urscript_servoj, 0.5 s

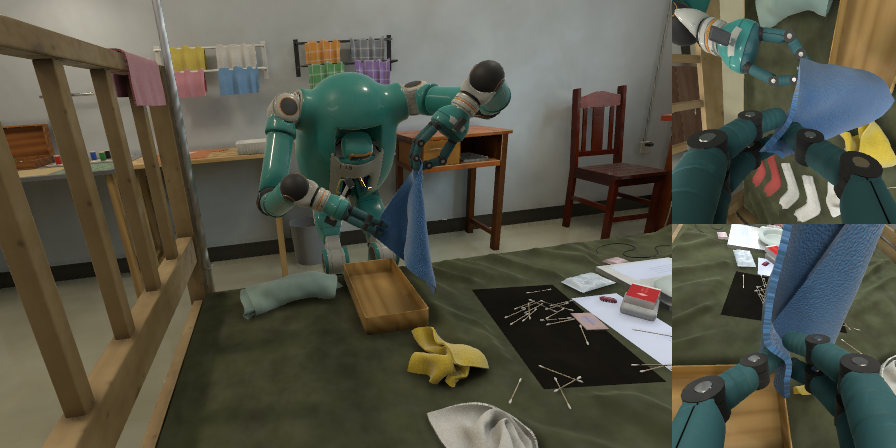R joints 55 24 4 94 72 -78 21, 589 -80 275, 28 83 -48, 95 -17 25, 0, tips 0 -9 147, 12 7 148, -12 6 148. L joints 110 45 -53 63 110 -81 -51, 633 9 432, -9 -63 -77, 1 77 -64, 0, tips 0 6 146, 12 -7 148, -12 -8 148. Torso joints 301. Base. Camera 1448 -365 597, -93 19 -32, 22 97 -6
servoj([0.9532, 0.4220, 0.0626, 1.6413, 1.2541, -1.3576, 0.3682]) # right
rq_move(255) # right
set_thumb([0.000, -0.009, 0.147]) # right
set_index([0.012, 0.007, 0.148]) # right
set_middle([-0.012, 0.006, 0.148]) # right
servoj([1.9217, 0.7831, -0.9204, 1.1069, 1.9220, -1.4211, -0.8818]) # left
rq_move(255) # left
set_thumb([0.000, 0.006, 0.146]) # left
set_index([0.012, -0.007, 0.148]) # left
set_middle([-0.012, -0.008, 0.148]) # left
set_torso([0.301])
set_base([0.000, 0.000, 0.0000])

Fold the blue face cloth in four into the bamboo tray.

servoj([0.9764, 0.5730, 0.1279, 1.6537, 1.2231, -1.4374, 0.3193]) # right
set_thumb([0.000, 0.004, 0.141]) # right
set_index([0.012, -0.004, 0.143]) # right
set_middle([-0.012, -0.004, 0.143]) # right
servoj([1.9525, 0.7519, -1.0125, 1.2178, 1.8149, -1.2460, -0.3864]) # left
set_thumb([0.000, -0.005, 0.141]) # left
set_index([0.012, 0.002, 0.144]) # left
set_middle([-0.012, 0.003, 0.143]) # left
set_torso([0.302])
